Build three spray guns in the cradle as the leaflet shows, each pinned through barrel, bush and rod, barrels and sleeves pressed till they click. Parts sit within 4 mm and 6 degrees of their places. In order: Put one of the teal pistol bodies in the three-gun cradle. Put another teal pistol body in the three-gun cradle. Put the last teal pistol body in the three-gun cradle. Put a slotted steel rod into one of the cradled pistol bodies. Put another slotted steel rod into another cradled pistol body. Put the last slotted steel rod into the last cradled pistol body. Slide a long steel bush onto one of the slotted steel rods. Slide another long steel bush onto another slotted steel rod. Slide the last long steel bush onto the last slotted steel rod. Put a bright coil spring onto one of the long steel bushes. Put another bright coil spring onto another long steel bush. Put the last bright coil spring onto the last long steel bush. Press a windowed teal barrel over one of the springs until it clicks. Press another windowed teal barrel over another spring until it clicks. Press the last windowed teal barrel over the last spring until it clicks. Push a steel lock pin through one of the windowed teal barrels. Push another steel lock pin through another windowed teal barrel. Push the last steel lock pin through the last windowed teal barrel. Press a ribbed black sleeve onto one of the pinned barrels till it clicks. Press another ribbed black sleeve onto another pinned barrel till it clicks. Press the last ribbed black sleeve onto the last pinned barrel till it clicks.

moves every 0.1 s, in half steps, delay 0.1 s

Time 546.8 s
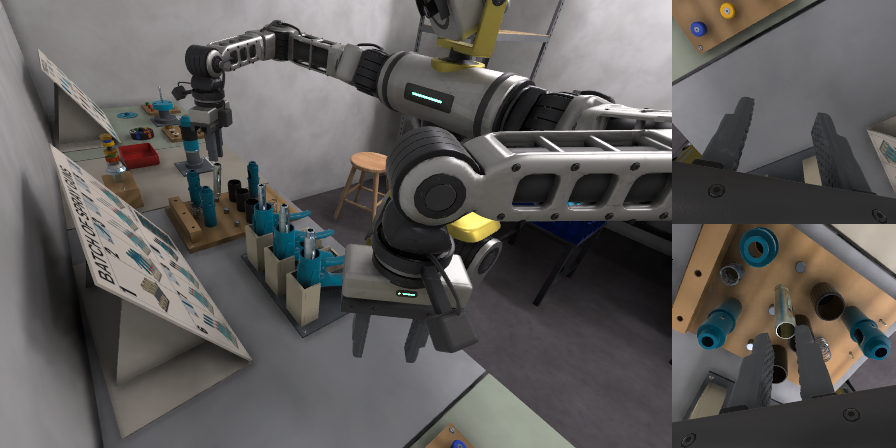C534 R436586443500600500514500599011e464526509 L523582307500600500400500506048e594520311

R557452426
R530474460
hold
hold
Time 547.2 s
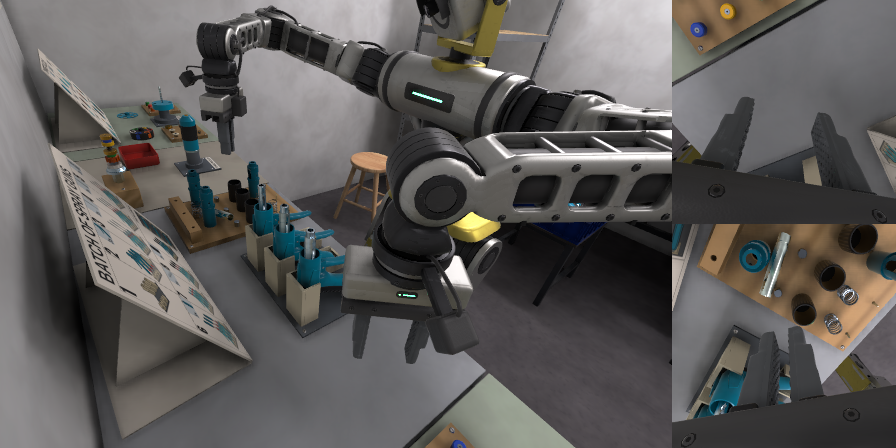C534 R447576428500600501514500599010e461519499 L523582307500600500400500506048e594520311

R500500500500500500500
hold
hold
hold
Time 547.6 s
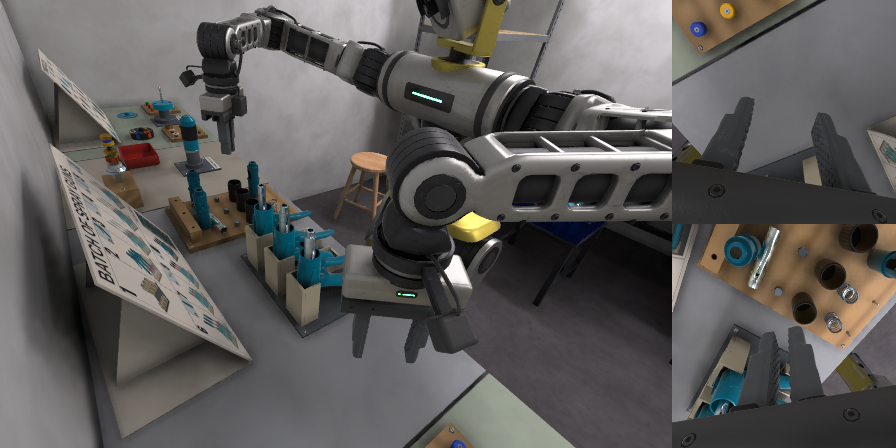C534 R447576428500600500514500599010e461519499 L523582307500600500400500506048e594520311

hold
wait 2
R498512496502508502504
R496528490504516506508
R494550480506530512500
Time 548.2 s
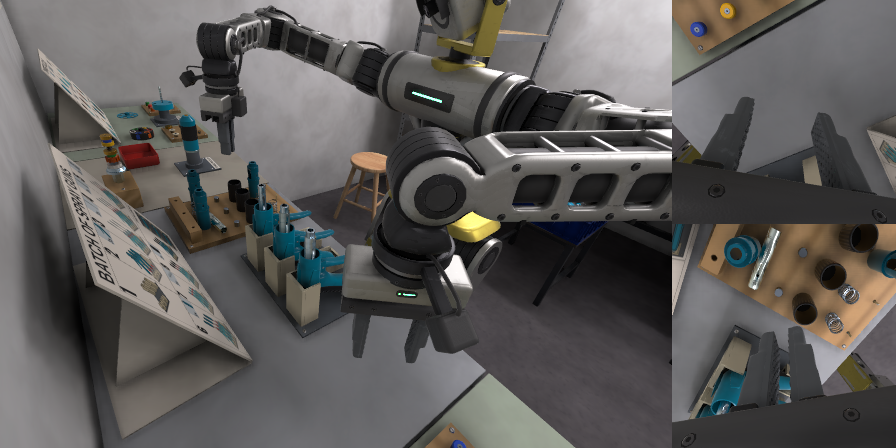C534 R447577428499600501516499599013e460520498 L523582307500600500400500506048e594520311

R490570470508544518509
R488588464510554522500
R488594462512560524506
R490590468510556522500e485520410
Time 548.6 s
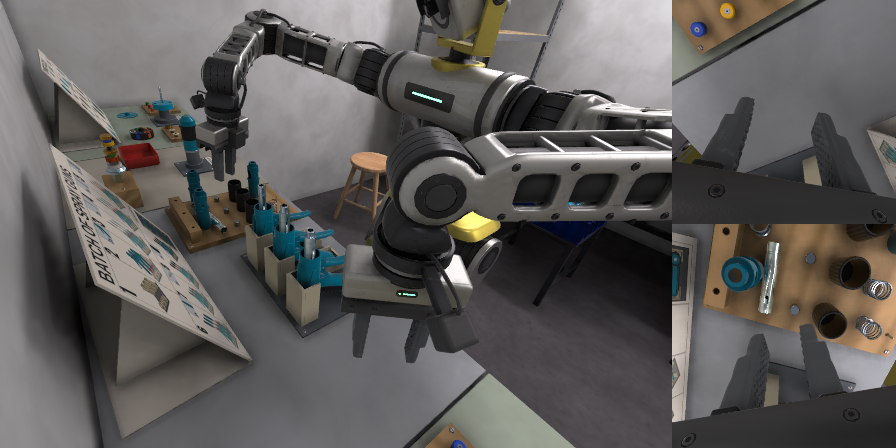C534 R445592422488599509546497589027e457522487 L523582307500600500400500506048e594520311

R492580474508544518500
R494558484504528512500
R498536492502512506500
R500516498500504502500
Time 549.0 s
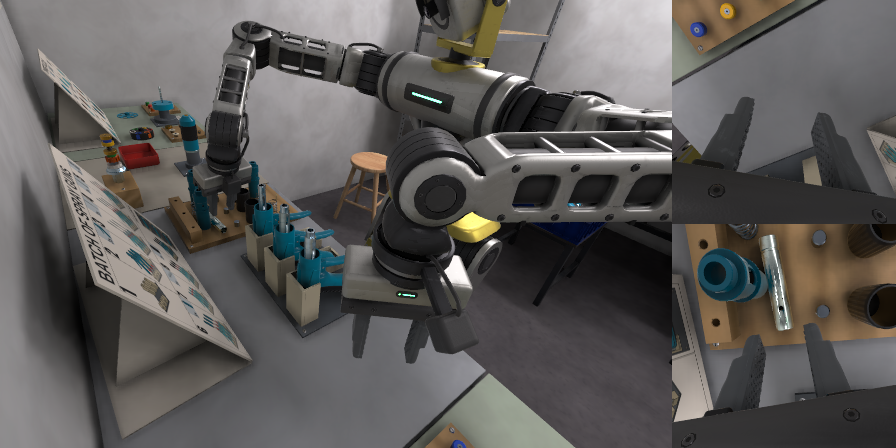C534 R443609416481596521573499569033e454527470 L522582307500600500400500506048e594520311

hold
hold
R498514504
R496528508
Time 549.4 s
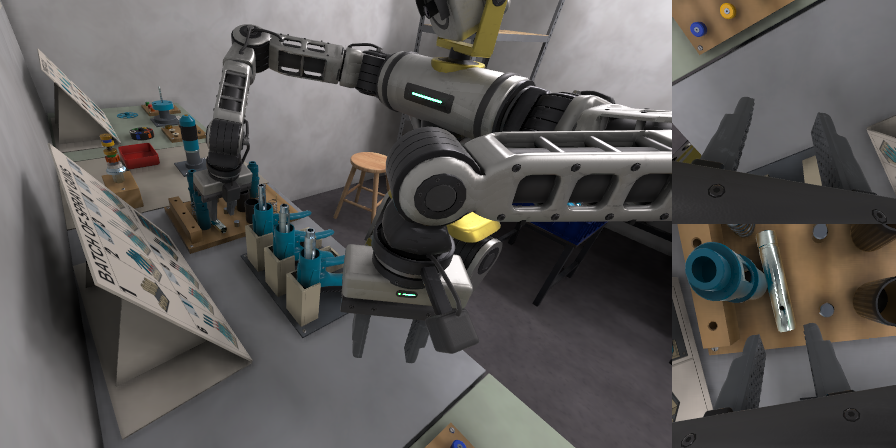C534 R443611416480596522574500567033e454528469 L523582307500600500400500506048e594520311

R494538510
R492542510
R492538508
R494530506
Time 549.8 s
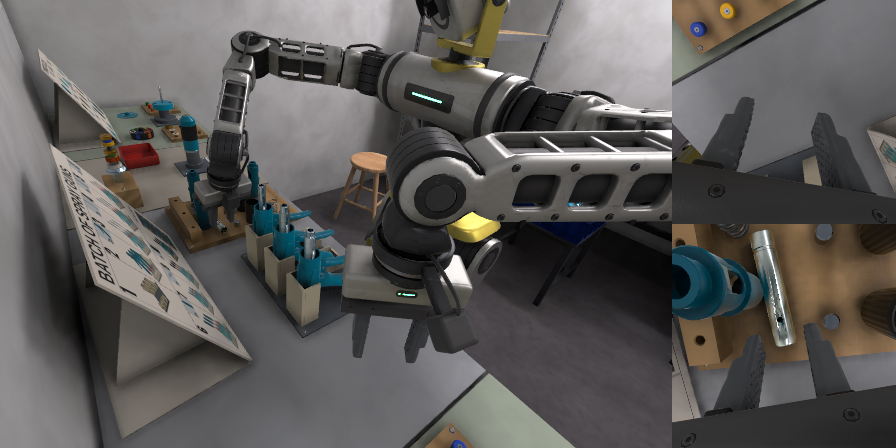C534 R442619418480596522574500567033e454532469 L523582307500600500400500506048e594520311

R498518504
hold
hold
R500500500500500500477
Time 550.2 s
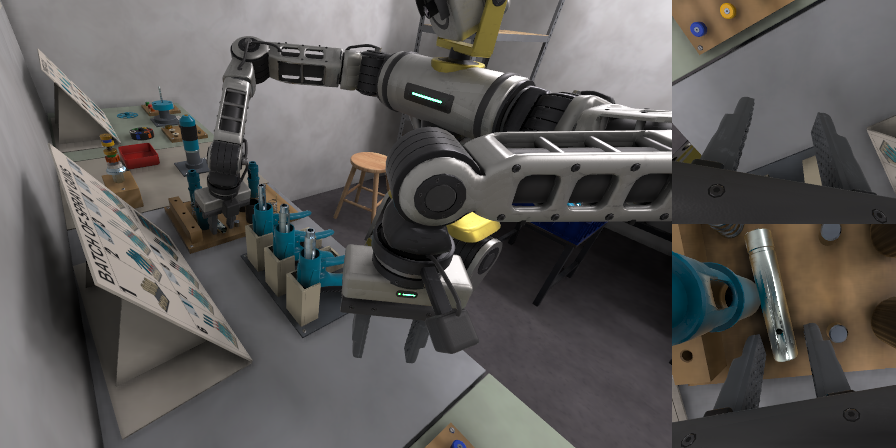C534 R441623418480596522574500567033e454534469 L523582307500600500400500506048e594520311

hold
hold
hold
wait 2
R504484502
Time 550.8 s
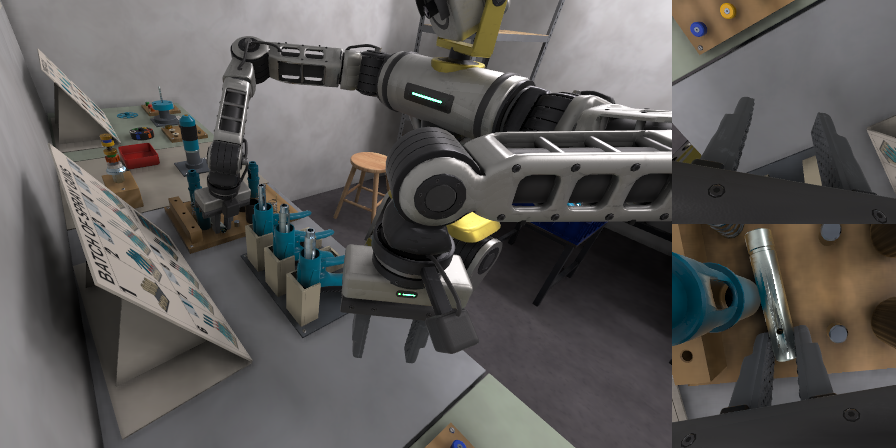C534 R441623418480596522574500567018e454534469 L523582307500600500400500506048e594520311

R510466506
R514448508
R518434510498500498500
R530416516496502488500
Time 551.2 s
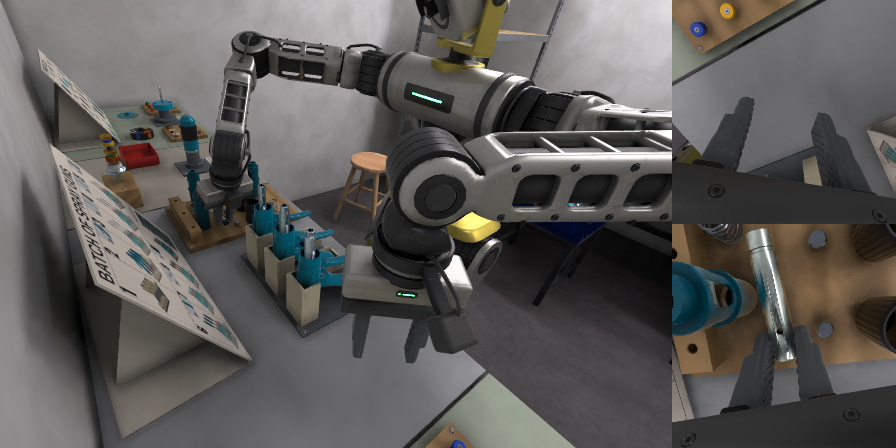C534 R443617420480596521574500567018e454531472 L523582307500600500400500506048e594521311

R542408524492504472500e511460564
R558428534478510442500
R568448541461514414500
R554450540443518408500
